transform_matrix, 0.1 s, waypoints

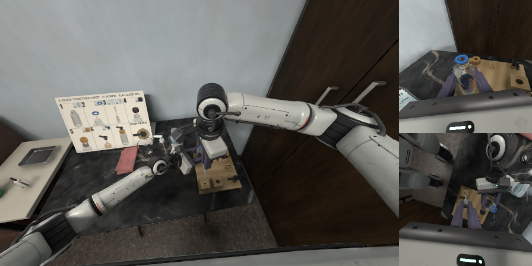R 384 -46 924, 0 0 -100, 96 28 0, 12. L 527 -59 775, 47 -77 -44, -85 -52 0, 47. Base. Head -4 48. Camera 149 -5 1348, 67 -4 -74, -7 -100 0
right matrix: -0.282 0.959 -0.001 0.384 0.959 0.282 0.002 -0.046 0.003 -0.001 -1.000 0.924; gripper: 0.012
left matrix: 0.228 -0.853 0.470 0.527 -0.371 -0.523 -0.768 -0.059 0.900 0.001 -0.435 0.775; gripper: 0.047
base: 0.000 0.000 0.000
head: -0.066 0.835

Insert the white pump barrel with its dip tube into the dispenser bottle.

right matrix: -0.275 0.962 -0.001 0.405 0.962 0.275 0.001 -0.045 0.001 -0.001 -1.000 0.987; gripper: 0.000
left matrix: 0.231 -0.853 0.467 0.527 -0.375 -0.521 -0.766 -0.058 0.898 0.002 -0.441 0.775; gripper: 0.041
base: 0.000 0.000 -0.001
head: -0.059 0.818
